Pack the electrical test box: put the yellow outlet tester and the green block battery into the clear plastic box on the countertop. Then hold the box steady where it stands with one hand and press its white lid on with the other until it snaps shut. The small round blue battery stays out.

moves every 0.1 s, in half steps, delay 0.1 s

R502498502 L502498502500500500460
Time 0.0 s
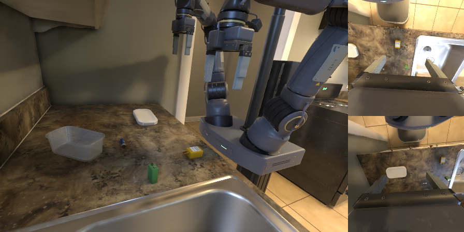C519 R506497439500600500541500409110e550458501 L533515360500600500541500409110e610461368

L503512507499500504460
R502500500 L505532515496500509460
L506556523491500517500
L504578531487500524460
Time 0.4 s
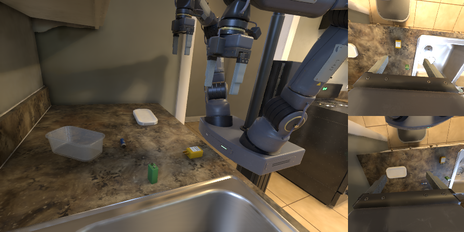C519 R506497439500600500541500409110e550458501 L533522363493600497541500409083e615461369

L504592533486500530473
L502592531486500532500
L501588529486500532500
L497584526486500532500
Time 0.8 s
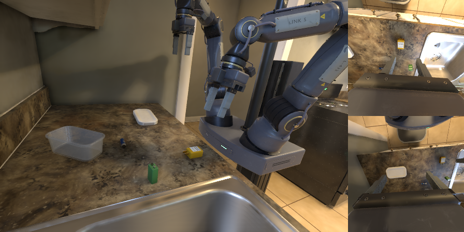C519 R506497439500600500541500409110e550458500 L533543369471595486542499409056e624462371

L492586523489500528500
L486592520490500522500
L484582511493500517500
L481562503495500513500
